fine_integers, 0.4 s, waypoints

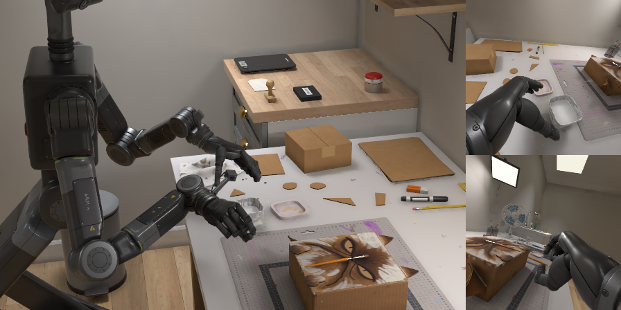R 414 -419 128, 52 -60 -61, 3 -70 71, 12, tips 17 28 106, 18 66 108, 6 44 74, -10 40 66, -21 39 60. L 441 -61 104, 8 -69 -72, -99 -12 0, 96, tips 15 12 123, 21 -106 124, 4 -106 125, -13 -107 122, -28 -104 102. Camera 135 -1886 1031, 15 90 -42, 98 -18 -3
41441,-41884,12842,22862,2979,6282,1222,1728,2766,10647,1753,6622,10766,618,4354,7443,-1018,4009,6609,-2143,3906,5976,44106,-6067,10386,18921,-16706,7639,9600,1503,1198,12309,2111,-10565,12424,397,-10619,12530,-1255,-10690,12154,-2813,-10437,10222

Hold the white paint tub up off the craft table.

42631,-42933,13083,23743,2768,6216,1244,1732,2758,10648,1748,6633,10771,606,4314,7355,-1029,4022,6534,-2097,3877,5996,44151,-6719,10015,18923,-16709,7641,9600,1501,1194,12310,2112,-10562,12425,397,-10616,12531,-1257,-10692,12153,-2815,-10436,10223
